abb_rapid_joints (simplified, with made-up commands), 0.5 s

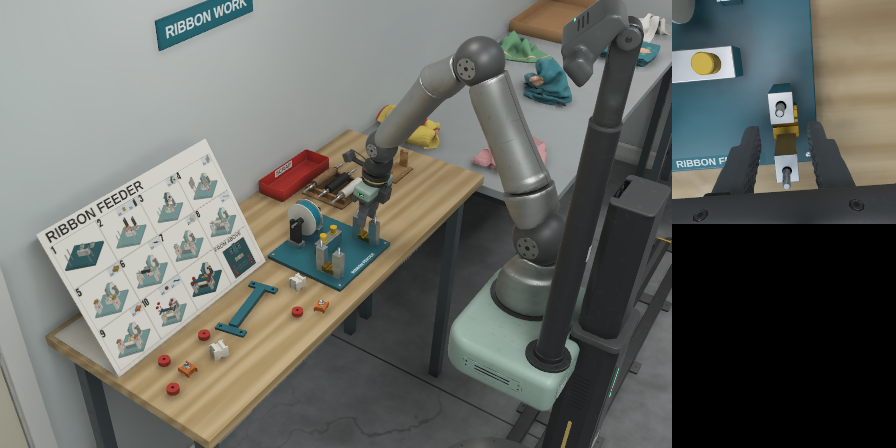R joints 7 26 0 121 2 25 -9, 501 -52 87, 15 0 -99, 1 -100 0, 36. Torso joints 559. Base. Camera -328 1265 1174, 47 -67 -58, -81 -58 1
MoveAbsJ [6.7,25.5,-0.3,120.7,2.3,25.1,-9.3], v10, fine, tool0;
g_MoveTo 36.3;
Set_torso [558.6];
Set_base [0.0,0.0,0.0];

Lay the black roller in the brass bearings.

MoveAbsJ [5.9,31.6,-8.0,100.7,7.8,42.9,11.8], v300, fine, tool0;
